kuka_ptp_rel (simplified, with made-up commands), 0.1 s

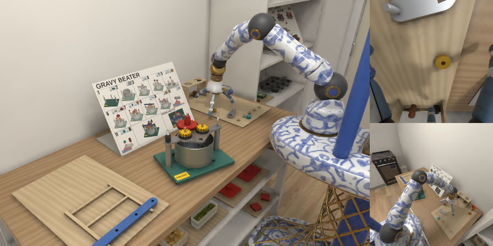R joints -27 49 -38 95 40 45 -89, 585 6 906, 9 0 -100, 49 87 4, 142, tips 0 -109 127, 95 55 129, -95 55 129. Torso joints 584. Base. Camera -200 1094 1526, 59 -65 -47, -74 -67 0

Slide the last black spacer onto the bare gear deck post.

PTP_REL {A1 0.44, A2 1.18, A3 0.17, A4 -2.42, A5 -0.22, A6 1.02, A7 0.98}
